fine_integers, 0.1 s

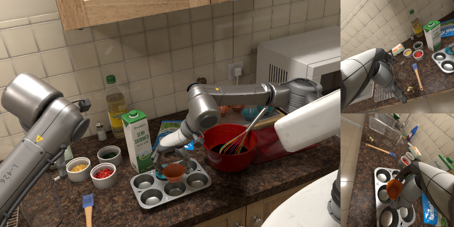R 573 37 100, 0 -1 -100, 69 72 -1, 67, tips 12 9 134, 26 92 136, 7 93 136, -11 45 67. L 543 342 311, 0 0 -100, -100 0 0, 104, tips 9 10 133, 25 -112 135, 7 -113 135, -11 -113 131. Base. Camera -110 371 735, 78 -39 -49, -50 -86 -10
57255,3690,10027,11731,29135,-112,6749,1173,879,13401,2589,9156,13559,716,9339,13559,-1094,4451,6717,54340,34184,31088,22198,-22195,-14,10370,877,992,13309,2491,-11245,13485,650,-11257,13531,-1137,-11318,13131,0,0,0

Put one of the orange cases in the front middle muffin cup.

56946,4032,8529,11220,29333,4,5257,1079,1209,13396,2576,9008,13560,715,9165,13550,-1092,4453,6708,54332,34167,31098,22208,-22208,-22,10370,877,992,13309,2492,-11245,13485,650,-11257,13531,-1137,-11318,13131,3,10,3
